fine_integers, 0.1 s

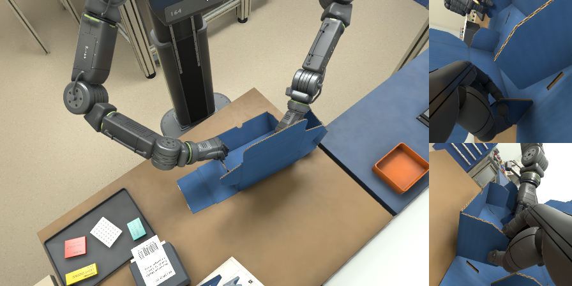R 493 -118 59, 17 34 -93, -4 94 34, 0, tips 13 30 104, 21 41 105, 4 41 104, -9 35 48, -18 34 43. L 556 87 44, 50 0 -87, -13 99 -7, 0, tips 15 -31 90, 16 -42 92, 5 -38 53, -8 -36 47, -18 -35 43. Base. Camera 893 -281 938, -45 17 -88, 45 89 -6
49261,-11804,5896,-87,29213,5123,0,1278,2984,10410,2056,4086,10518,403,4125,10384,-862,3477,4811,-1799,3433,4323,55557,8655,4368,-1987,26104,-465,0,1459,-3118,9019,1622,-4242,9191,533,-3757,5286,-817,-3611,4671,-1845,-3533,4288,0,0,0

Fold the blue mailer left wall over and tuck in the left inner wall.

49612,-11749,5727,-34,29348,5276,0,1578,5084,9510,1688,3016,10056,411,3695,10136,-862,3577,4711,-1799,3533,4223,55664,8715,4086,-1994,26137,-441,0,1941,-4933,7825,2029,-2430,7628,532,-3759,5278,-827,-3537,4728,-1821,-3535,4291,4,7,1
